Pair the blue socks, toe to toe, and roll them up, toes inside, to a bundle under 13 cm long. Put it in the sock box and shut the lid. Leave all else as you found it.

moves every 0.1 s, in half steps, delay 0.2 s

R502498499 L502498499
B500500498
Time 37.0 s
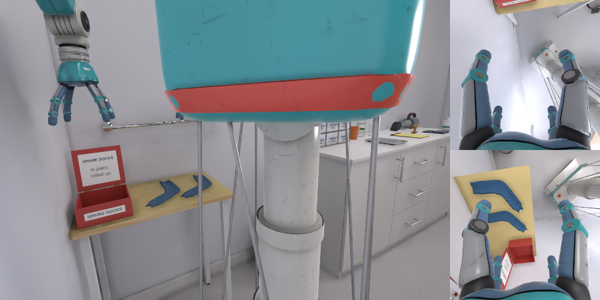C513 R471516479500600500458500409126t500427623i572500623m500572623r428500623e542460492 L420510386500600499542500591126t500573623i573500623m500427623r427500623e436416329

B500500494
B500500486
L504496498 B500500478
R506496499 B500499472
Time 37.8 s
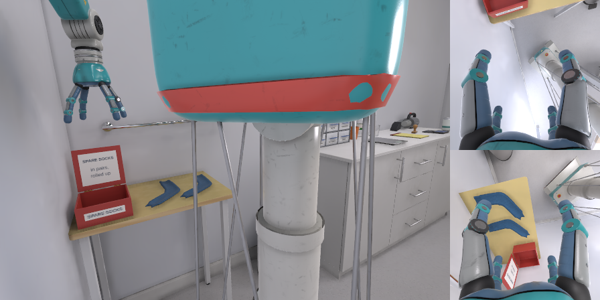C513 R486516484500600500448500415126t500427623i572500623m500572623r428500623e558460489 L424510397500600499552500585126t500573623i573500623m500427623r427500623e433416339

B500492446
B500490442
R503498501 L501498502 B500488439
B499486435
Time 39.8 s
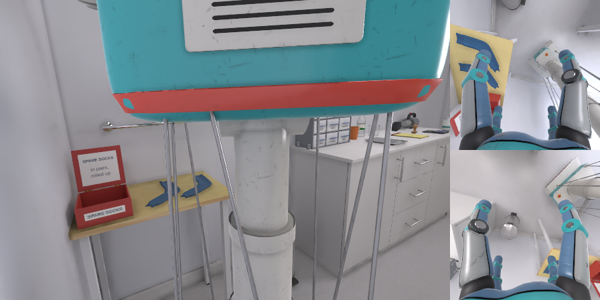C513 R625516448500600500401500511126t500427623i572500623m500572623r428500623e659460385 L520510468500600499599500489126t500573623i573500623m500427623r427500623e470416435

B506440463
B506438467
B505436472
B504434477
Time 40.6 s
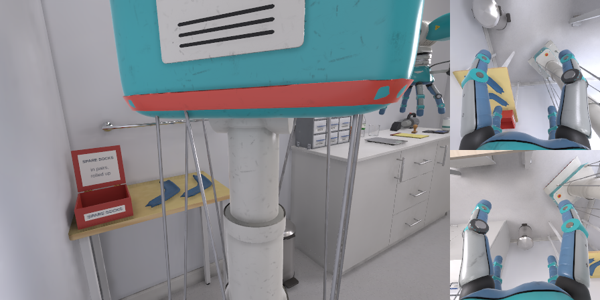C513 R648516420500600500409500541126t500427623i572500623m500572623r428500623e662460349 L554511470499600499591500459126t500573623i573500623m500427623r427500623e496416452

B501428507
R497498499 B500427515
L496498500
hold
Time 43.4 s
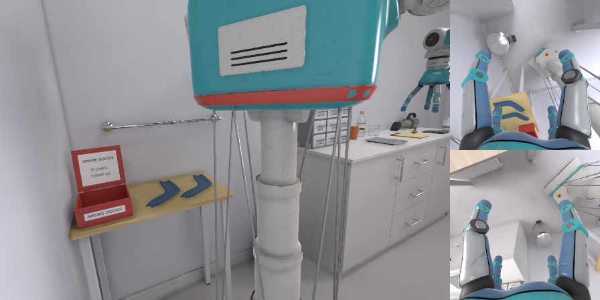C513 R679516442500600500416500555126t500427623i572500623m500572623r428500623e681460369 L594510506499600500584500445126t500573623i573500623m500427623r427500623e535416498

hold
hold
B500500500
B501500504
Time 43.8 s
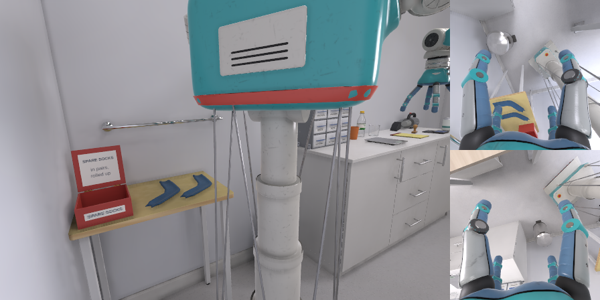C513 R679516442500600500416500555126t500427623i572500623m500572623r428500623e681460370 L594511506499600500584500445126t500573623i573500623m500427623r427500623e535416498

B501500510
B501500518
B502501526
R497496497 B504502533
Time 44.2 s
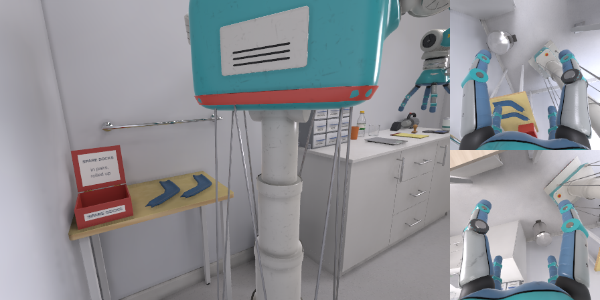C513 R679517447500600500415500552126t500427623i572500623m500572623r428500623e683460374 L592511508499600499585500448126t500573623i573500623m500427623r427500623e533416499

L498498501 B506503540
R500500504 B508504547
B509505554
B510507557
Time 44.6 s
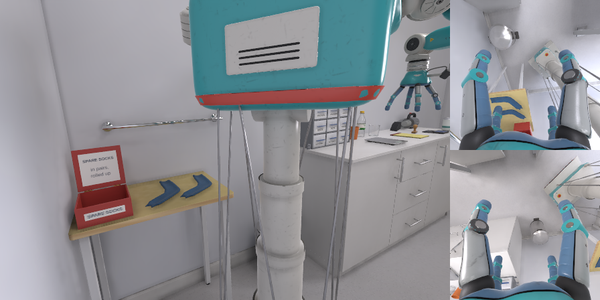C513 R674517464500600500409500542126t500427623i572500623m500572623r428500623e687461393 L581511515499600500591500458126t500573623i573500623m500427623r427500623e524416499

R499496498 B511509558
L498498501 B512512557
L498498501 B512514559
B513516557
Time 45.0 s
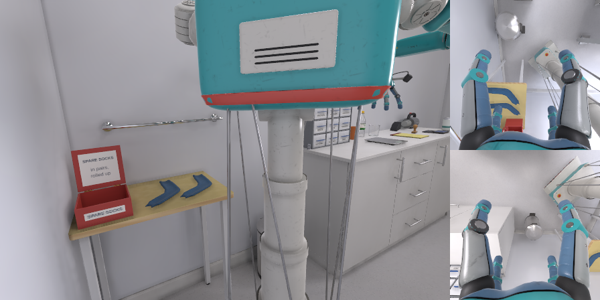C513 R659517499500600500402500519126t500427623i572500623m500572623r428500623e689461428 L556511526500600499598500481126t500573623i573500623m500427623r427500623e507416497

B513519556
B513521558
B513524559
R497498499 B513527560
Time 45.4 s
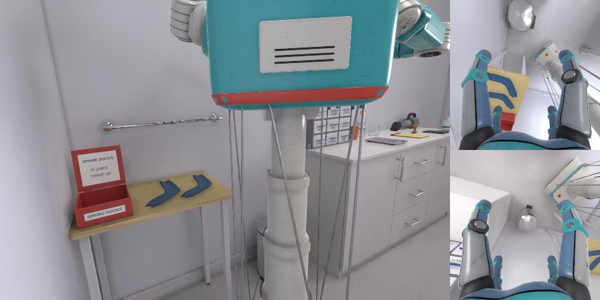C513 R641517526500600500400500498126t500427623i572500623m500572623r428500623e683461468 L534510531500600499600500502126t500573623i573500623m500427623r427500623e490416491

B513529560
B512532559
B512534557
B512537556
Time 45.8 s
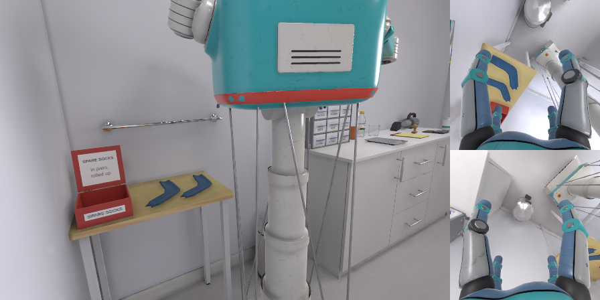C513 R607517555500600500404500471126t500427623i572500623m500572623r428500623e667461507 L504511531500600499596500529126t500573623i573500623m500427623r427500623e474416482

L497498499 B510540553
B509542550
B509545544
B508548539
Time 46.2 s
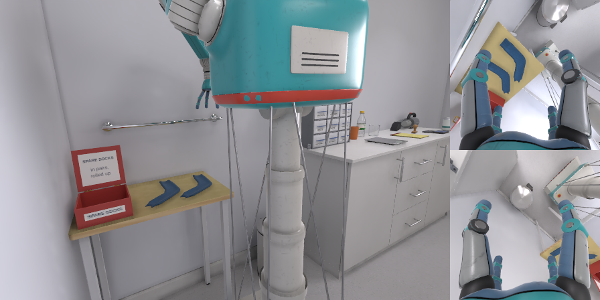C513 R579517571500600500412500452126t500427623i572500623m500572623r428500623e644461539 L482511527500600499588500548126t500573623i573500623m500427623r427500623e461416471

B507550535
B507552529
B508554523
B509556517
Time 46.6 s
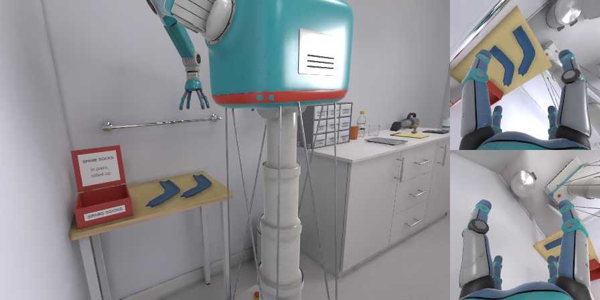C513 R553517579500600500422500438126t500427623i572500623m500572623r428500623e622461559 L465511519500600499578500562126t500573623i573500623m500427623r427500623e454416460

B509557511
L502498499 B509559504
R503496497 B509560497
L504496498 B507560489
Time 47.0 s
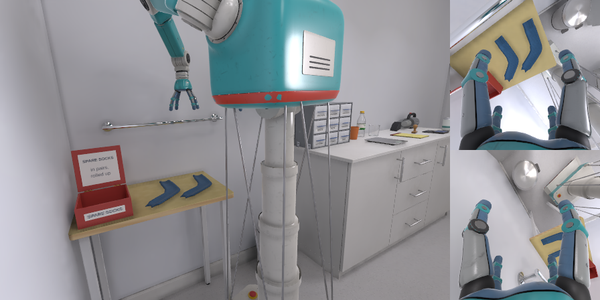C513 R537517582500600500428500430126t500427623i572500623m500572623r428500623e608461569 L456511513500600499572500570126t500573623i573500623m500427623r427500623e451416454

hold
hold
hold
R493498499
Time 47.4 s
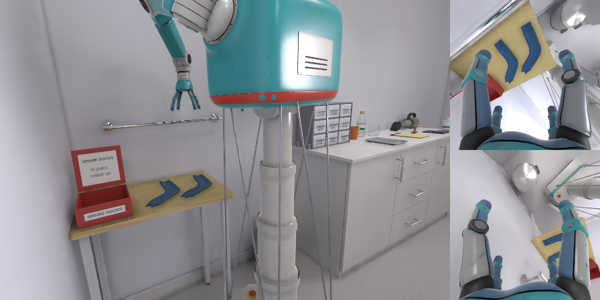C513 R544516582500600500425500433126t500427623i572500623m500572623r428500623e614460566 L460510517500600499574501567126t500573623i573500623m500427623r427500623e451416458

hold
hold
hold
hold
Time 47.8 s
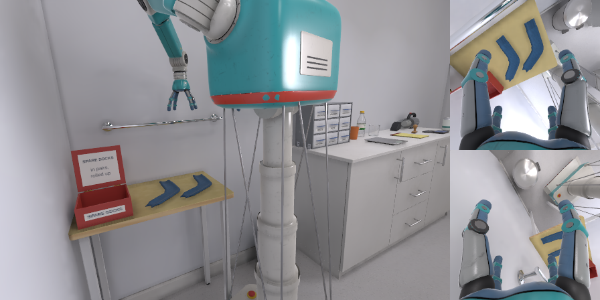C513 R537517583500600500428500431126t500427623i572500623m500572623r428500623e609461568 L455511515501600499572500569126t500573623i573500623m500427623r427500623e450416455

hold
hold
R491494489503492501500 L497496493500506500500 B500500501
R478488475507484501500 L493492483500512500500
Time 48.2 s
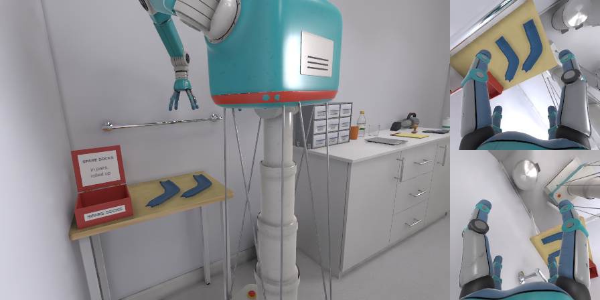C513 R539517582500600501427500432126t500427623i572500623m500572623r428500623e610461568 L457511515500600499574500568126t500573623i573500623m500427623r427500623e450416456

R452480453513470501500 L479486466500518500500
R449476446518464501500 L482486464500528500500
R436476436520454502500 L474484463500534500500
R425472427523448503500 L471480452500536500500
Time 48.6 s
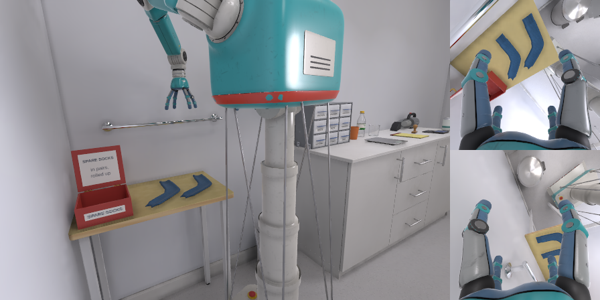C513 R530513573498600509443507418126t500427623i572500623m500572623r428500623e603461569 L453509508500600499582500558126t500573623i573500623m500427623r427500623e447413450

R416466416525444502500 L468478440500538500500
R411466414525444502500 L463480438500538500500
R411468418525442502500 L462480442500538500500e469482444
R412470422524442501500 L464480446500540500500
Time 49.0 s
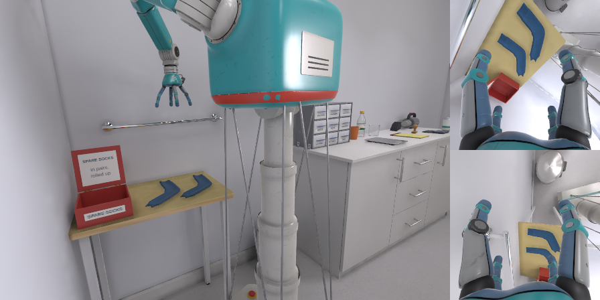C513 R509506555488596527484525404126t500427623i572500623m500572623r428500623e585461569 L445505496500600500596500528126t500573623i573500623m500427623r427500623e438409439

R416470421525444502500 L466480447501540502500
R417468418523444503500 L467480442501538502500
R420468419523444503500e415470469 L467480442498538501500
R419468423525444502500 L466480447498538501500
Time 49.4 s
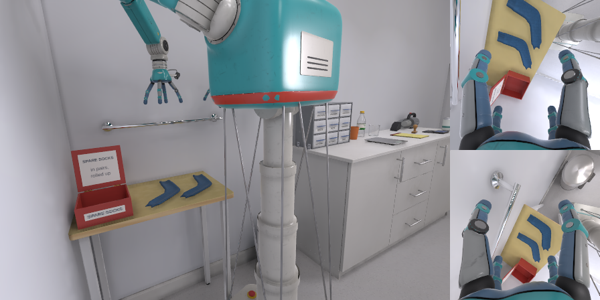C513 R492501540475590535520540411126t500427623i572500623m500572623r428500623e564458564 L438501486500600500600500502126t500573623i573500623m500427623r427500623e432406426

R418470424523444503500 L466480447500538500500
R419470422523444503500 L466480445500538500500
R429472430520450502500 L472482449500534500500e489498448
R443476442519460503500 L478484459500528500500
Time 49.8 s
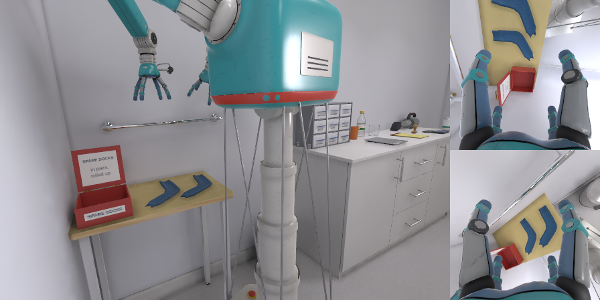C513 R474495524459583537553555435126t500427623i572500623m500572623r428500623e546451555 L430497474500600500596500473126t500573623i573500623m500427623r427500623e427407412

R459482461512470503500 L485488474498520501500
R474488474507480501500 L490492482498512501500
R486492488 L496494491500506500500
R498496494
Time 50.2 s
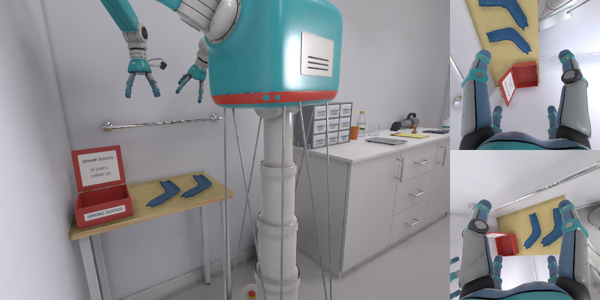C513 R463491514449579534566561456126t500427623i572500623m500572623r428500623e539448549 L426495468500600500590500457126t500573623i573500623m500427623r427500623e426406404

hold
L502498499
hold
hold
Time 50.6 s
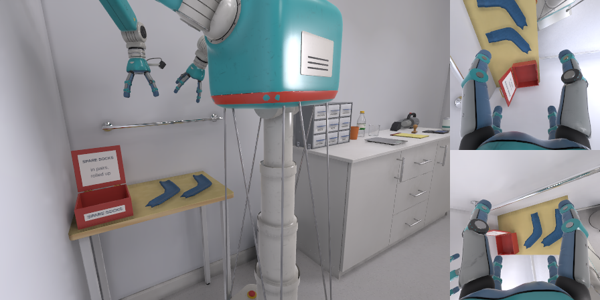C513 R463491514449579534566561456126t500427623i572500623m500572623r428500623e539448549 L426495468500600500590500457126t500573623i573500623m500427623r427500623e425406404

L501496497
R504496498
hold
hold
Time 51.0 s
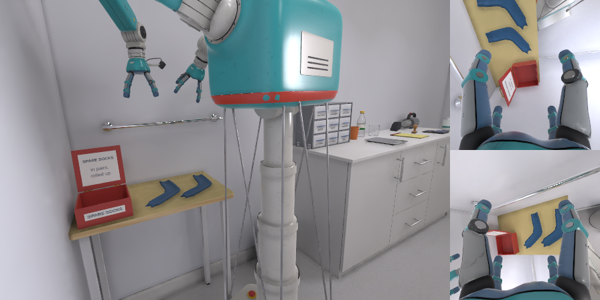C513 R463491514449579534566561456126t500427623i572500623m500572623r428500623e539448549 L426495467500600500590500457126t500573623i573500623m500427623r427500623e425406404

hold
hold
R502502499 L502502499e494514496
R501512497e500520500 L502512499e490532491
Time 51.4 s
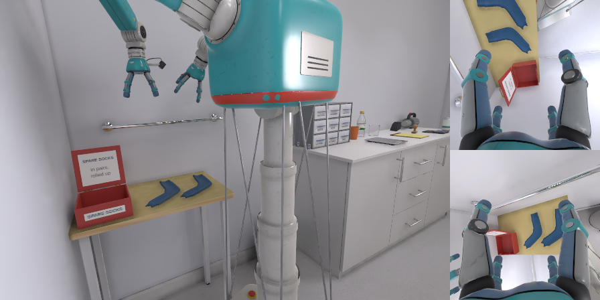C513 R463491514449579534566561456126t500427623i572500623m500572623r428500623e539448549 L426495468500600500590500457126t500573623i573500623m500427623r427500623e425406404

R501520497e500532500 L501520497e487542490
R501526497e500538500 L501526497e490548491
R502530499e500542500 L501532497e491552493
R502538499e500548500 L501538497e491558493
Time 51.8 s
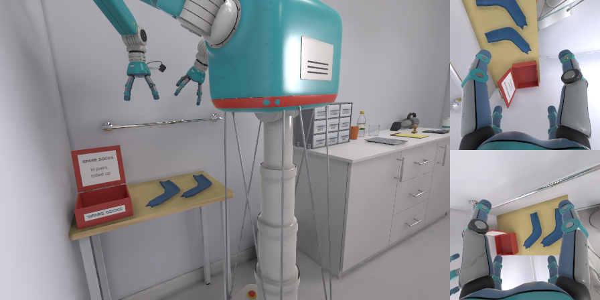C513 R463496514449579534566561456126t500427623i572500623m500572623r428500623e539454549 L426501467500600500590500457126t500573623i573500623m500427623r427500623e423415402

R501544497e500550500 L502542499e490560496
R501548497e500552500 L502548499e490562498
R502546499e501552502 L502548499e490562498
R502540499e501548502 L502540499e492556497
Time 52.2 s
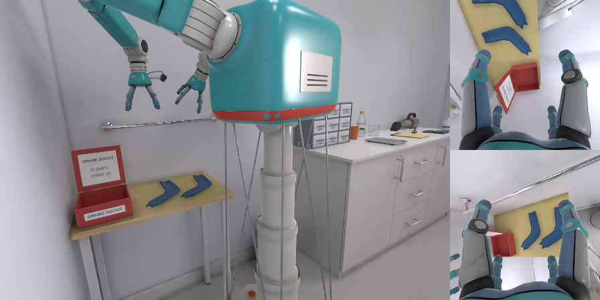C513 R463507514449579534566561456126t500427623i572500623m500572623r428500623e539465549 L426511467500600500590500457126t500573623i573500623m500427623r427500623e421428401

R502534499e500542500 L502534499e497548497
R501536497e500544500 L501536497e497550497
R502540499e500548500 L501540497e494554496
R502538499e500544500 L502538499e495550498
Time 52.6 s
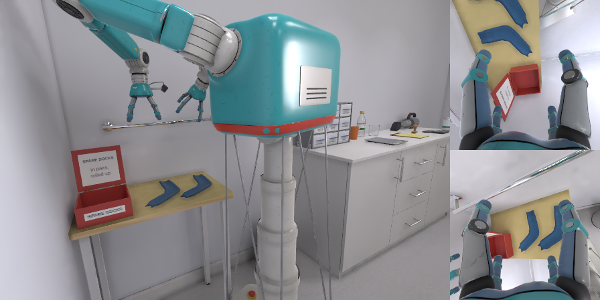C513 R463516514449579534566561456126t500427623i572500623m500572623r428500623e539475549 L426520467500600500590500457126t500573623i573500623m500427623r427500623e420439400

R501534497e500540500 L502534499e497546499
R501536497e500544500 L501536497e497550497
R501540497e500548500 L501540497e495554498
R502540499e501544502 L502540499e496550500
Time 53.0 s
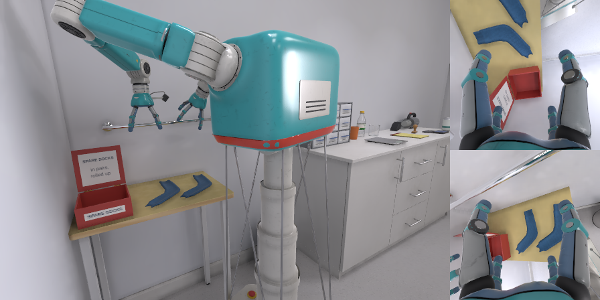C513 R463524514449579534566561456126t500427623i572500623m500572623r428500623e538484549 L426528467500600500590500457126t500573623i573500623m500427623r427500623e419450399

R502538499e501542502 L502538499e496548500
R502532499e498540501 L502532499e497544499
R501536497e498544501 L501536497e497548499
R501540497e498548501 L502540499e495554498
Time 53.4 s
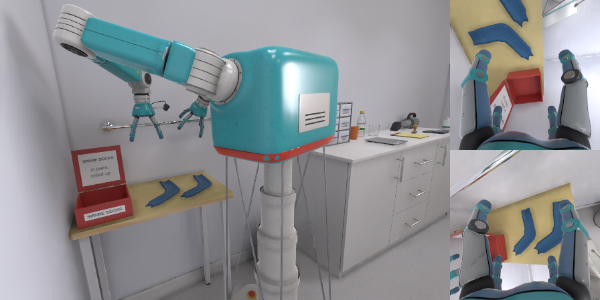C513 R463533514449579534566561456126t500427623i572500623m500572623r428500623e538494549 L426538467500600500590500457126t500573623i573500623m500427623r427500623e418461399

R502540499e499546503 L502540499e495554498
R500540500e499546503 L499540498e496552500
R502542499e499548503 L501542497e496554500
R502542499e499550503 L502542499e494556501
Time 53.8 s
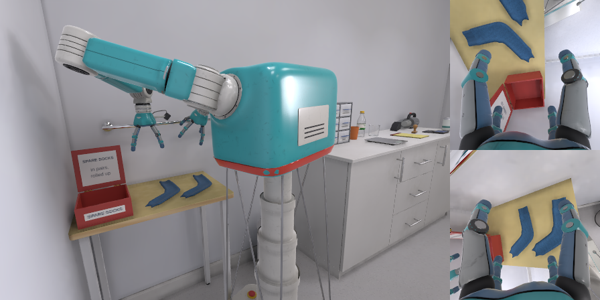C513 R463543514449579534566561456126t500427623i572500623m500572623r428500623e538504550 L426548467500600500590500457126t500573623i573500623m500427623r427500623e417472398

R502538499e499546503 L502538499e496552500
R501538497e496546502 L501538497e496550500
R501538497e496546502 L501540497e496552500
R499542498e497548503 L502542499e494556501
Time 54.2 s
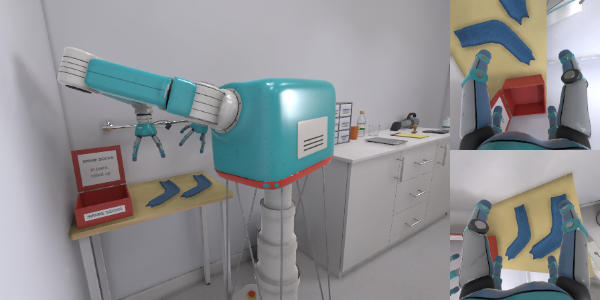C513 R463551514449579534566561456126t500427623i572500623m500572623r428500623e537514550 L426556467500600500590500457126t500573623i573500623m500427623r427500623e416484398

R500544500e497550503 L502544499e494556501
R502542499e497550503 L500542500e494554501
R502540499e497548503 L501540497e494556501
R502536499e497546503 L501536497500500500500e493552499
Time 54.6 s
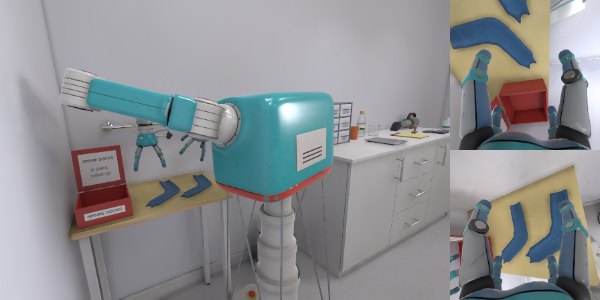C513 R463563514449579534566561456126t500427623i572500623m500572623r428500623e537525550 L426567467500600500590500457126t500573623i573500623m500427623r427500623e414496398

R502534499e497544503 L501536497e494550501
R501534497e497544503 L502534499e494550501
R501534497e496542502 L500534500e494550501
R502530499e497540503 L502532499e494546501
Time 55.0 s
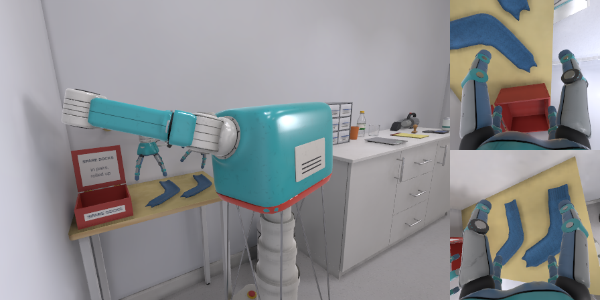C513 R463571514449579534566561456126t500427623i572500623m500572623r428500623e536535551 L426575467500600500590500457126t500573623i573500623m500427623r427500623e413507397

R502528499e495538504 L502528499e496546500
R502524499e493538505 L502522499e495548498
R500516500e494530502 L501516497e495540498
R500508500e498518501 L501508497e496528500
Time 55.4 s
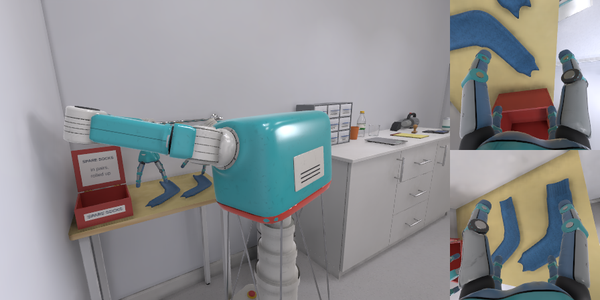C513 R463577514449579534566561456126t500427623i572500623m500572623r428500623e535543552 L426582467500600500590500457126t500573623i573500623m500427623r427500623e412518397

Re500508500 Le497516499
hold
R501500497
hold
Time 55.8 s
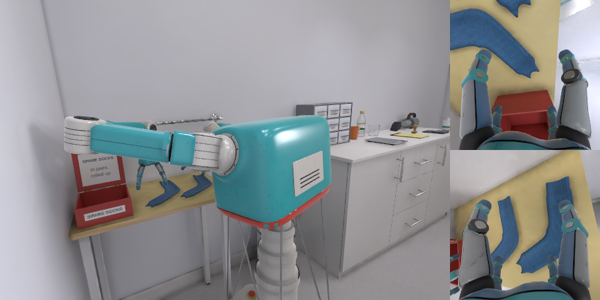C513 R463578514449579534566561456126t500427623i572500623m500572623r428500623e534546552 L426582467500600500590500457126t500573623i573500623m500427623r427500623e411521397

hold
R486500504 L500500500
R466504508
R441506514500498500500 L502500499500498500500
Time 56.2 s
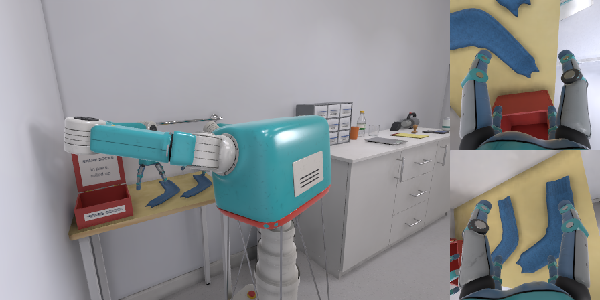C513 R462578514449579534566561456126t500427623i572500623m500572623r428500623e534546551 L426582467500600500590500457126t500573623i573500623m500427623r427500623e411522397

R422508520 L502500499
R404512526501498502500 L503502501500498500500
R392514527
R399512524 L500500500500498500500
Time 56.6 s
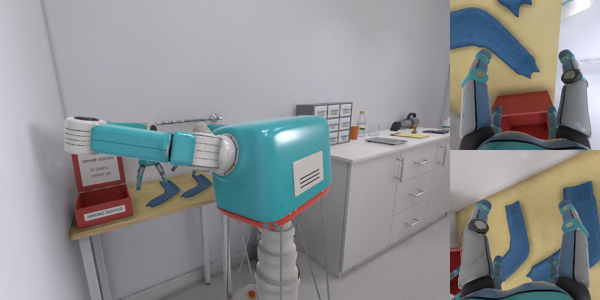C513 R445580519449579533566561457126t500427623i572500623m500572623r428500623e528545545 L426583468500600500591500458126t500573623i573500623m500427623r427500623e411522397

R415508521 L500500500
R439506515501498502500 L503500501500498500500
R463502509
R482500503
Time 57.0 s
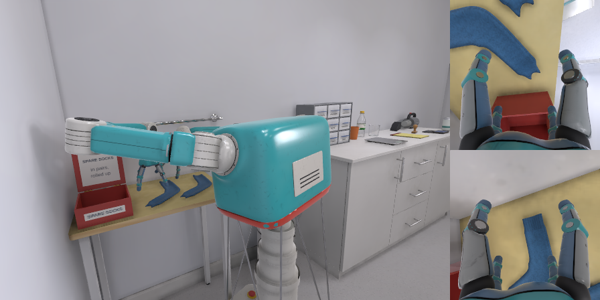C513 R425583524448579533567561458126t500427623i572500623m500572623r428500623e520544534 L426584468500600500591500460126t500573623i573500623m500427623r427500623e411522398

hold
hold
hold
R500496500t500504500i499500499m500499499r501500499
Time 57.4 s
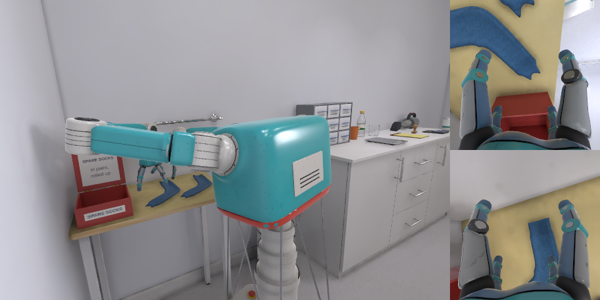C513 R424583524448579533566562458126t500427623i572500623m500572623r428500623e519544532 L426584468500600500591500460126t500573623i573500623m500427623r427500623e411522398

Rt500503500i490500503m500490503r510500503
Rt500503500i481500505m500481505r519500505
Rt500505500i481500504m500481504r519500504
Rt500506500i481500503m500481503r519500503
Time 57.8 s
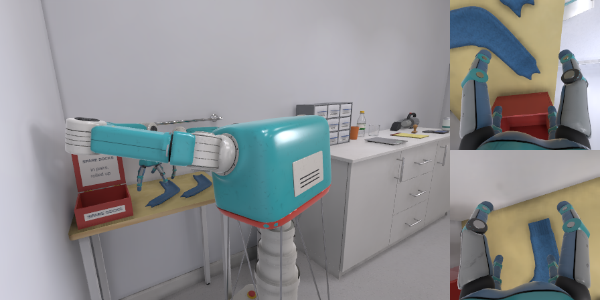C513 R423583524448579533566562458121t500431623i565500625m500565625r435500625e519544531 L426583468500600500591500460126t500573623i573500623m500427623r427500623e411522398

Rt500506500i480500501m500480501r520500501
Rt500507500i481500500m500481500r519500500
Rt500508500i481500499m500481499r519500499
Rt500509500i486500498m500481497r514500498
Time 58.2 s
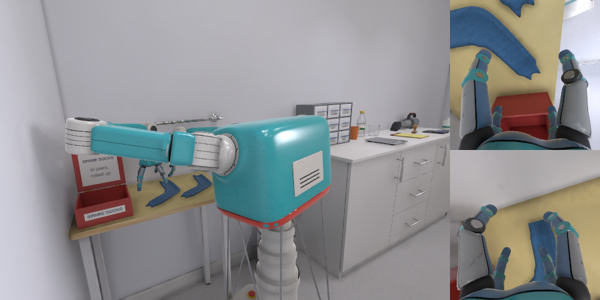C513 R423583524448579533566562458090t500438624i542500628m500542628r458500628e519544531 L426583468500600500591500460126t500573623i573500623m500427623r427500623e411522398

Ri490500497m500481496r510500497
Ri493500497m500482495r507500497
Ri494500497m500483494r506500497
Rm500483492 Lt500496500i507500496m500501499r493500496
